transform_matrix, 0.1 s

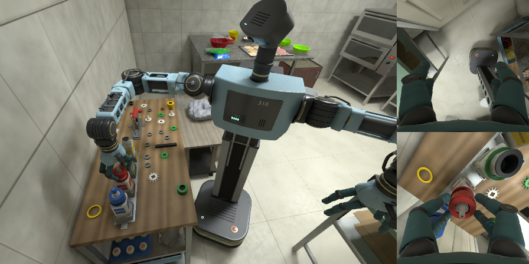R 408 -430 1023, 0 0 -100, -97 25 0, 41, tips 19 -29 131, 19 29 131, -19 29 131, -19 -29 131. L 362 340 1140, 0 0 -100, 0 -100 0, 112, tips 19 66 131, 19 -66 131, -19 -66 131, -19 66 131. Base. Camera 724 -18 1628, -72 -22 -66, -33 94 5
right matrix: -0.251 -0.968 0.000 0.408 -0.968 0.251 -0.001 -0.430 0.001 0.000 -1.000 1.023; gripper: 0.041; thumb: 0.019 -0.029 0.131; index: 0.019 0.029 0.131; middle: -0.019 0.029 0.131; ring: -0.019 -0.029 0.131
left matrix: 1.000 -0.001 -0.001 0.362 -0.001 -1.000 0.001 0.340 -0.001 -0.001 -1.000 1.140; gripper: 0.112; thumb: 0.019 0.066 0.131; index: 0.019 -0.066 0.131; middle: -0.019 -0.066 0.131; ring: -0.019 0.066 0.131
base: 0.000 0.000 0.000

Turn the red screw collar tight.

right matrix: 0.026 -1.000 0.008 0.408 -1.000 -0.026 0.002 -0.430 -0.002 -0.008 -1.000 1.024; thumb: 0.019 -0.028 0.130; index: 0.019 0.028 0.131
base: 0.000 0.000 0.001
